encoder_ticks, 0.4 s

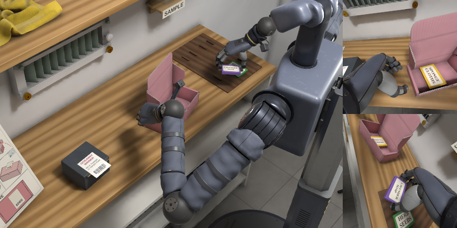R joints 11 100 -41 137 54 -25 30, 367 -296 967, 3 4 -100, 85 52 4, 70, tips 16 5 124, 21 91 126, 4 91 125, -13 87 122, -27 87 109. L joints 27 45 -40 129 32 -74 75, 468 111 977, 2 -47 -88, -99 -12 4, 47, tips 15 -16 124, 21 -78 125, 4 -78 125, -13 -78 122, -27 -80 109. Torso joints 758. Base. Camera -165 1223 2268, 33 -63 -70, -87 -50 5
2171,3186,1585,3602,2666,1758,2394,70,16,5,124,21,91,126,4,91,125,-13,87,122,-27,87,109,2350,2555,1590,3520,2417,1212,2899,47,15,-16,124,21,-78,125,4,-78,125,-13,-78,122,-27,-80,109,758,0,0,2048

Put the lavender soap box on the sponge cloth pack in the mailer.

2068,3084,1770,3573,2990,1657,1882,56,15,18,124,21,85,126,4,85,125,-13,86,122,-28,87,109,2351,2554,1589,3520,2417,1210,2900,47,15,-16,124,21,-78,125,4,-77,125,-13,-78,122,-27,-80,109,757,0,0,2048
